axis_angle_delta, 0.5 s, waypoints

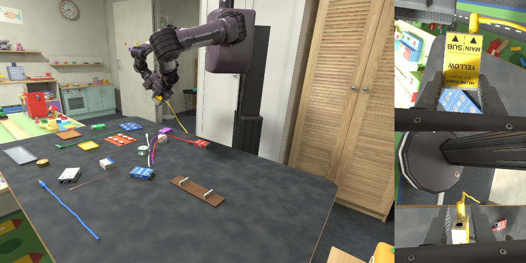R 379 -187 169, -58 29 -76, -68 34 65, 28. L 401 -99 153, 39 -59 -71, -67 35 -66, 44. Base. Camera 327 1137 402, -12 -93 -33, -99 12 3

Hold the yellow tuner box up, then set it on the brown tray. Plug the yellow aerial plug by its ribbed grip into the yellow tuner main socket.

right position: 0.0 -0.1 0.0; rotation: 0.04 -0.89 0.46 0.2
left position: -0.1 -0.1 0.0; gripper: 3.5
base: 1.9 1.3 -16.9
